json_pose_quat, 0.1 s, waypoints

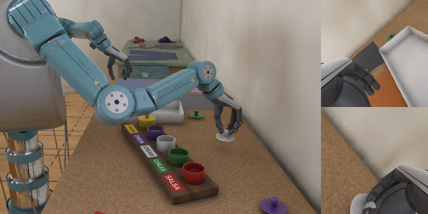R 587 -390 73, 0 0 -100, 97 -23 0, 10, tips 15 33 124, 21 58 125, 4 59 126. L 412 145 143, 0 0 -100, -96 29 0, 36, tips 15 -22 124, 21 -72 125, 4 -72 125. Base. Camera -26 -1120 458, 43 84 -32, 89 -45 3
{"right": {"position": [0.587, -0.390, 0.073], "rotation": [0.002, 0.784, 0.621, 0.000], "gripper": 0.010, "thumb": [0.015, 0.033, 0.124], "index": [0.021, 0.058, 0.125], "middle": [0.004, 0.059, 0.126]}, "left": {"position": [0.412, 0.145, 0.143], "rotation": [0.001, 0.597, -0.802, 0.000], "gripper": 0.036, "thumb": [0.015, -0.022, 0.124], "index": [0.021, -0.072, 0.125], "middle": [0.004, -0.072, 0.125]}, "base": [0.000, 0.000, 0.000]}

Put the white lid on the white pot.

{"right": {"position": [0.583, -0.388, 0.110], "rotation": [0.001, 0.784, 0.621, -0.001], "gripper": 0.000, "thumb": [0.016, 0.040, 0.122], "index": [0.021, 0.054, 0.123], "middle": [0.004, 0.056, 0.124]}, "left": {"position": [0.412, 0.145, 0.142], "gripper": 0.035, "middle": [0.004, -0.071, 0.125]}, "base": [0.000, 0.000, 0.001]}
